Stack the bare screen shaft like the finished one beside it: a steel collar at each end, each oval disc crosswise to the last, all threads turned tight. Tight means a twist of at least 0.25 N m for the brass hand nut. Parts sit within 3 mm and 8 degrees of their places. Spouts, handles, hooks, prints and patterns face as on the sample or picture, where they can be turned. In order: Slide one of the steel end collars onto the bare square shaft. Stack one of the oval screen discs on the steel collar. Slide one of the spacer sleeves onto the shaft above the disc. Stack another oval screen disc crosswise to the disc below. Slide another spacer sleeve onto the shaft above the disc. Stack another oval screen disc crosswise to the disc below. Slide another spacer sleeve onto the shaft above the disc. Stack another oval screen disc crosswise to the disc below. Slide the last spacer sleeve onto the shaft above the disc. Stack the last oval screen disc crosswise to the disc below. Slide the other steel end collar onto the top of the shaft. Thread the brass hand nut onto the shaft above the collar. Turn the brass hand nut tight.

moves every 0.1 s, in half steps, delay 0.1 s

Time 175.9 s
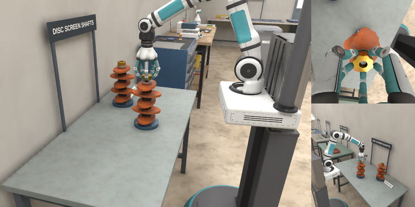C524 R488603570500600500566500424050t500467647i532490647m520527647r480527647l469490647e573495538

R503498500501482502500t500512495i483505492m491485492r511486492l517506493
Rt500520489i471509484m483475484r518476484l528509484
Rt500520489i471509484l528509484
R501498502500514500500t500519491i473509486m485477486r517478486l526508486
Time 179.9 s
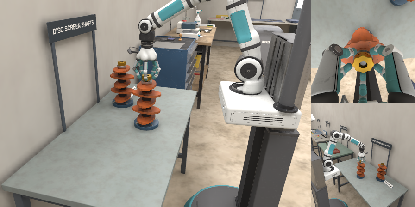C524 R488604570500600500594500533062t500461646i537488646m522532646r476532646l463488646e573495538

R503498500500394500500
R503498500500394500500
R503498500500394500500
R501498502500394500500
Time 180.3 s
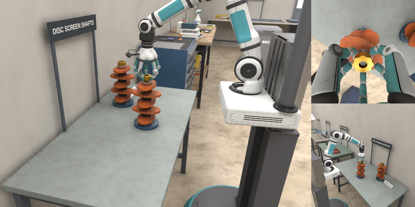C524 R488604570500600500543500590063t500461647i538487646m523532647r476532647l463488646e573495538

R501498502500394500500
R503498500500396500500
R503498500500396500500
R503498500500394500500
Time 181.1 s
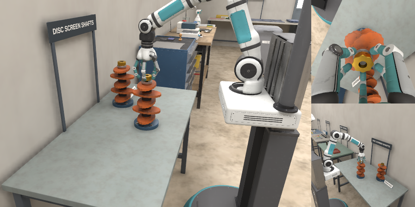C524 R488604570500600500409500543063t500461647i538487646m523532647r477532647l463488646e573495538

R503498500500394500500
R503498500500394500500
R503498500500394500500
R501498502501394502500
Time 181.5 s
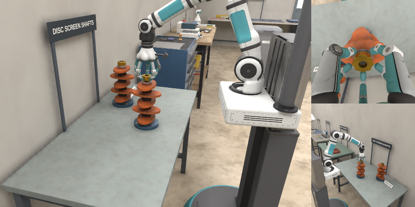C524 R488604570500600500403500475063t500461647i538487646m523532647r477532647l463488646e573495538

R501498502501394502500
R503498500500394500500
R503498500502394499500
R503498500500394500500r501499500
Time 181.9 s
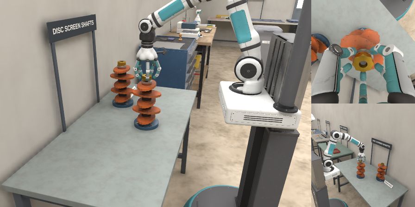C524 R488604570500600500458500409063t500461647i538487646m523532647r477532647l463488646e573495538

R503498500500394500500t500504500i497501501m497497500r503496500l503501501
R504498502500396500500t500505500i494502501m495494500r505494500l506502501
R501498502501396502500t500505500i491503500m497496500r503495500l509503500
R501498502501394502500t500505500i495502500m497495500r503495500l506502500
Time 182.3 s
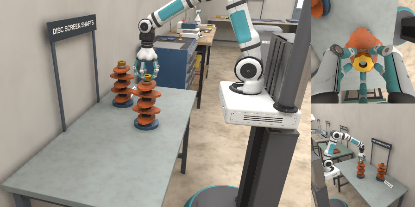C524 R488604570500600500526500403059t500463647i537488647m522531647r478530647l464488647e573495538

R503498500500414500500t500505500i494502500m497495500r503496500l505502500
R503500500500454500500t500504498i493502497m496494497r505494497l507503497
Rt500516492i476507487m486480488r516480487l524509487
Rt500526485i464511476m478470477r523469476l536512476
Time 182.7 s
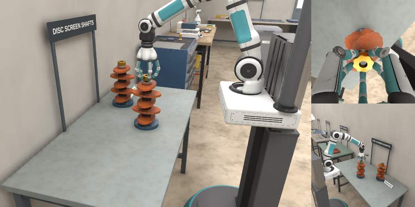C524 R488604570500600500580500440049t500468647i531490647m519526647r480526648l470490647e573495538

Rt500524487i465511478m479472479r522471478l534512478
R503496500500520500500t500526486i463511476m478470477r524469476l536513476
R503496500500562500500t500527485i461511474m477468475r525468474l538513474
R503496500500594500500t500527484i461512473m476468474r525468473l538513473
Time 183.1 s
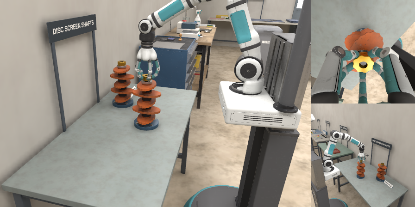C524 R488604570500600500580500441045t500470645i530491646m518525646r481524646l472490646e573495538

R503496500498604501500
R503496500498606501500t500527485r525468474
R503496500500608500500
R503496500500606500500t500527484i460512472m475468473r525467472l539513472
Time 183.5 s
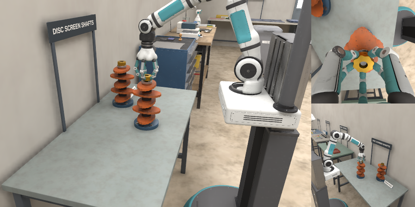C524 R488604570500600500516500401045t500470645i530491646m519525646r481524646l472491646e573495538

R503496500500606500500
R503494500500606500500
R503494500500606500500
R503494500498608501500
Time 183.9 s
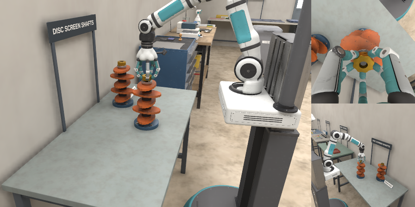C524 R488605570500600500441500419045t500470645i530491646m518525646r481524646l472491646e573495538

R502494499498608501500
R502494499500606500500
R502494499500606500500
R502494499500606500500t500528484i459511472r526468472
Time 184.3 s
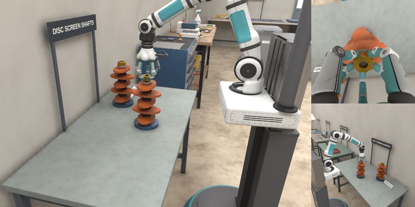C524 R488605570500600500401500485045t500470645i530491646m518525646r481524646l472490646e573495538

R500494500500606500500
R500494500500606500500
R500494500501606502500
R500494500501606502500
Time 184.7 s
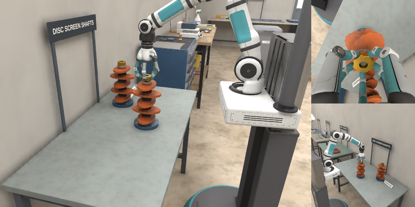C524 R488605570500600500420500560045t500470645i530491646m518525646r481524646l472491646e573495538

R500494500498608501500
R501494502498608501500
R501492502500606500500
R501492502500606500500
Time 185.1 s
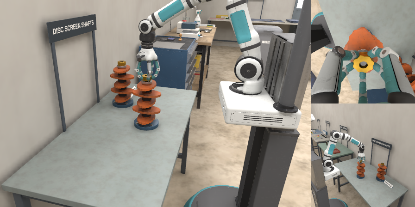C524 R488605570500600499486501599045t500470645i530491646m519525646r481524646l472491646e573495538

R501492502501606502500
R501492502501606502500t500527485i460511473m474469474r526468473l539512473
R501492502500606500500t500518491i471508485m482478485r519477485l527508485
R501492502500608500500t500504498i492502497m495494497r505494497l507502497
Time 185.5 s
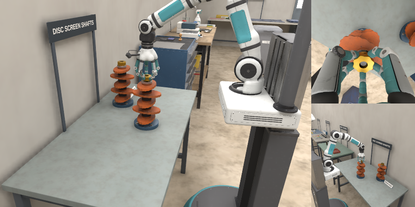C524 R488605570500600500560500580045t500470645i530491646m519525646r481524646l472491646e573495538

R501492502500608500500t500499500i500500501m501500500r500500501l500501500
R501494502498606501500i501500500r500500499l499500500
R501494502498598501500m500500499
R504498502500560500500t500499500i500500499r500500499
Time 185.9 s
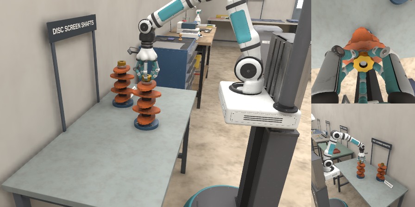C524 R488604570500600500599500513050t500468645i531490647m520526646r480527647l470491647e573495538

R503502500502512499500t500497499i503499499m501503499r498502499l498499499
R503504500500458500500t500493500i506498500m503506500r496506500l493497499
R503502500500416500500t500492501m504507501r496506500l492496500
R504500502500396500500t500495502m502504501r498504501l494498501
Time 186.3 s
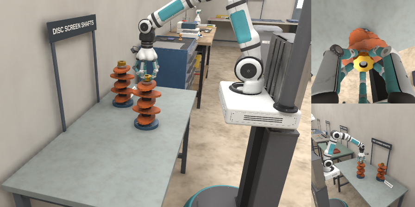C524 R488605570500600500600500500055t500465645i534490646m521528646r478528646l467490646e573495538

R503498500500394500500
R503498500500394500500i501499500
R503498500500394500500i501499500
R503498500500394500500
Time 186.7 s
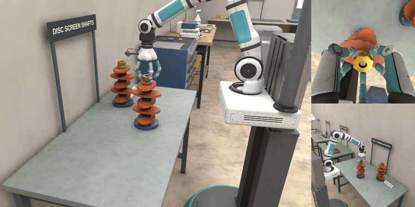C524 R488605570500600500572500570065t500460647i537488646m524533646r476532647l461487647e573495538

R503498500500394500500
R501498502500394500500
R501500502500394500500
R503500500500394500500
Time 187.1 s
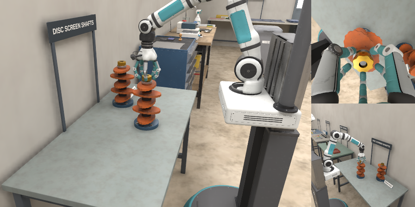C524 R488605570500600500501500600064t500460647i538488646m524533646r476532647l461487647e573495538

R503498500500394500500
R503498500500394500500
R501498502500396500500
R501498502500396500500
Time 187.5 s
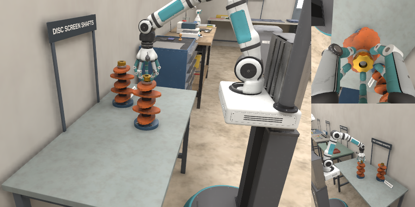C524 R488605570500600500429500571064t500460647i538488646m524533646r476532647l461487647e573495538

R503498500500394500500
R503498500500394500500
R503498500500394500500
R501498502500394500500
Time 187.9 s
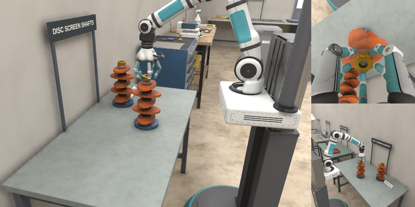C524 R488605570500600500400500501064t500460647i538488646m524533646r476532647l461487647e573495538

R503498500500394500500
R503498500500394500500
R503498500500394500500
R501498502501394502500
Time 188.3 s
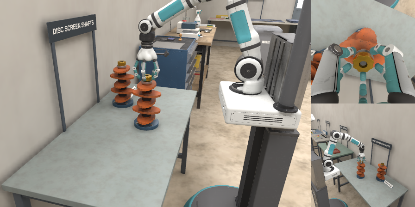C524 R488605570500600500423500437064t500460647i538488646m524533646r476532647l461487647e573495538

R501500502501394502500
R503498500500394500500t500502500m500499500r501499500l501500500
R503498500500394500500t500505500i496501500m498497500r503496500l505502500
R503498500500394500500t500509500i493502500m496494500r505493500l508503500
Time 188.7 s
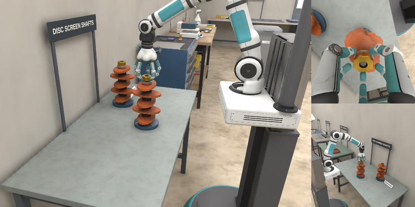C524 R488605570500600500500500400064t500460647i538488646m524532646r476532647l461487647e573495538

R503498500500396500500t500506500i490503500m494492500r503496500l510503500
R502498499500396500500t500506500i496502500m497496500r504495500l505502500
R501500502500422500500i496502500m497496500r503496500l504501500
R503500500500462500500t500508497i490503496m494491496r507491496l511504495
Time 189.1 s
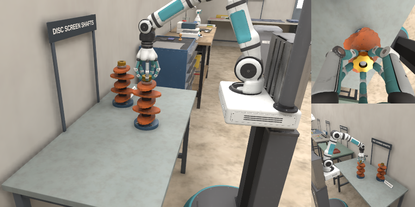C524 R488605570500600500571500429050t500468647i531490647m519527647r480527647l469489647e573495538

Rt500519490i474508486m485477486r516478486l527509485
Rt500526486i466510479m480470479r521471479l535512478
Rt500522489i471509484m483475484r518476484l530511483
R503496500501528502500r517476484
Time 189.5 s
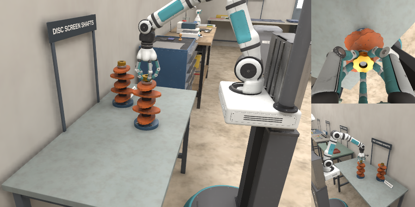C524 R488605570500600500581500442045t500470646i529490646m518526646r482525646l471490646e572495538

R503496500500570500500m483475484
R503496500500598500500
R503496500500606500500
R503496500500606500500
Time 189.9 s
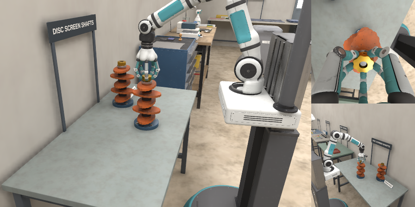C524 R488605570500600500549500413045t500470646i529490646m518525646r483525646l471490646e572495538

R503496500498606501500
R503496500500608500500
R503496500500608500500
R503496500500606500500i473510485m483475484r516475484l529510484
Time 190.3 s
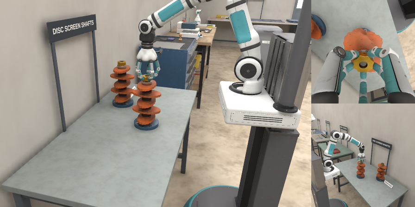C524 R488605570500600500473500404045t500470646i529490646m518525646r483525646l471490646e573495538

R503496500500606500500
R502496499500606500500
R502496499500606500500
R503496500498606501500
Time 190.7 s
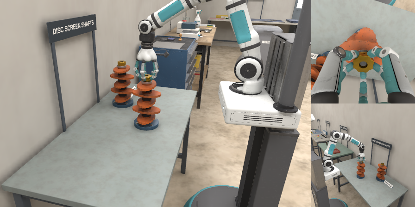C524 R488605570500600500413500452045t500470646i529490646m518525646r482525646l471490646e572495538

R501494502500606500500
R500494500500608500500
R500494500501608502500
R501494502501606502500
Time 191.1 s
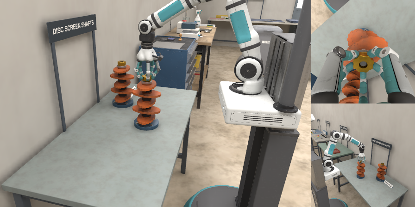C524 R488605570501600500404501528045t500470646i529490646m518525646r482525646l471490646e572495538

R501494502500606500500
R501494502498606501500
R501494502500606503500t500521489i473511485m484475484r515475484
R501494502501606502500
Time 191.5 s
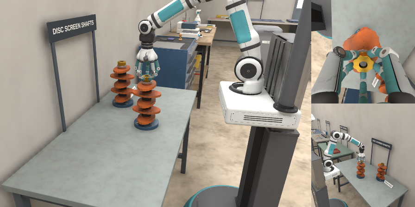C524 R488605570500600500452500588045t500470646i529490646m518525646r482525646l471490646e572495538

R501494502500608500500
R501494502500608500500
R501494502500606500500i472511484m483474483r516474483l529510483
R501494502500606500500
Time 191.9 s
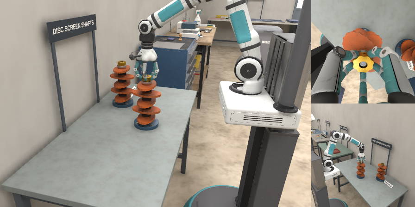C524 R488605570500600500520500598045t500470646i529490646m518525646r482525646l471490646e572495538

R501494502500606503500t500512494i484507492m490485492r509485492l517506492
R501494502501606502500t500501500i498501500m499498500r501498500l502501500
R501494502500606500500t500499500i501500500m501500500r500501500l499500500
R501494502500606500500m501500500
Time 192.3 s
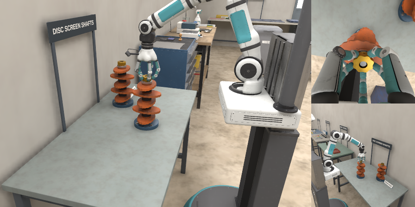C524 R488605570500600500583500555046t500469646i529490646m518526646r482525646l470490646e572495538

R503496500500594500500t500499499i500500499m500500499r500500499l500500499
R503500500500552500500i501500499m500501499
R503502500500502500500t500496500i504499500m502504500r497501500l497498500
R503502500500448500500t500493500i507498500m504506500r495504499l493497500
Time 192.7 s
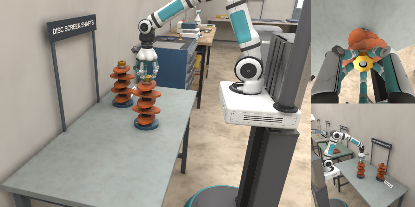C524 R488605570500600500599500487051t500467646i531489646m520527646r481528647l468490646e572495538

R503502500500410500500m503505500r495505499
R503500500500396500500t500496500i503499500m502502500r497503500l496499500
R503498500500394500500
R503498500500394500500i500500501r500500501
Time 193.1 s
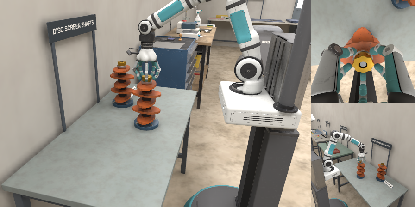C524 R488605570500600500592500540063t500461646i537488646m523532646r476532646l462487646e572495538

R503498500500394500500
R503498500500394500500
R503498500500394500500
R503498500500394500500
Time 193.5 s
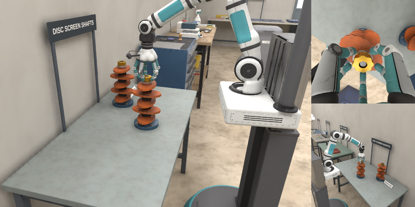C524 R488605570500600500536500593063t500460646i538488647m523532646r476532647l462487646e572495538

R501498502500394500500
R501498502500394500500
R501500502500394500500
R503500500500394500500
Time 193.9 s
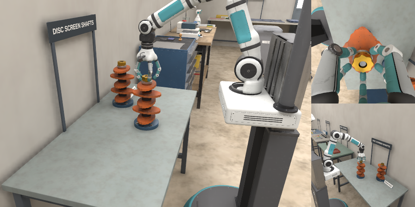C524 R488605570500600500459500591063t500460646i538488647m523532646r476532647l462487646e572495538

R503498500500394500500
R503498500500394500500
R503498500500394500500
R503498500500394500500
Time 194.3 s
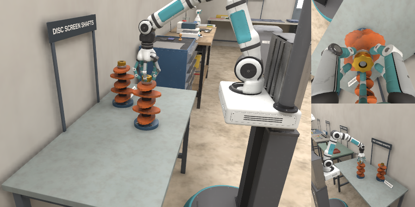C524 R488605570500600500406500535063t500460646i538488647m523532646r476532647l462487646e572495538

R501498502500396500500
R501498502500396500500
R503498500500394500500
R503498500501394502500
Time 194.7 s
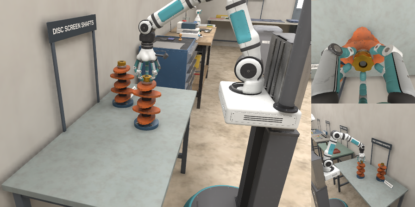C524 R488605570500600500405500468063t500460646i538488647m523532646r476532647l462487646e572495538

R503498500501394502500
R503498500502394499500
R501498502502394499500
R501500502500394500500t500501501i498501500r501499500l501501501
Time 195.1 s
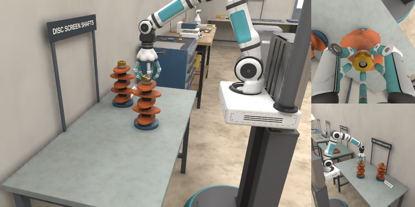C524 R488605570500600500456500410063t500460646i538488647m523532646r476532647l462487646e572495538

R503498500500394500500t500504501i494502500m497497501r504496500l505502501
R503498500500394500500t500507500i491503500m495494500r505493500l508503500
R503498500500394500500t500507500i495502500m494491500r506492500l506502499
R503498500500398500500t500506500i494502500m497495500r503495500l506502500
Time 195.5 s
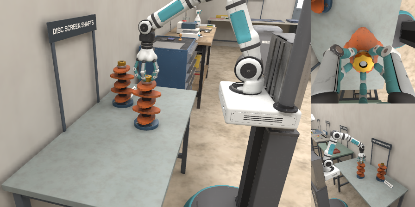C524 R488605570500600500542500409056t500464647i533489647m521530647r479529647l466489647e572495538

R503498500500430500500t500505500i500500499m501500500r501498500l505502500
R501498502498470501500t500510496i485505494m491488494r510488494l514505495
Rt500522488i469510482m481474482r520474482l529509483
Rt500528483i461512474m476466474r525467473l537511474
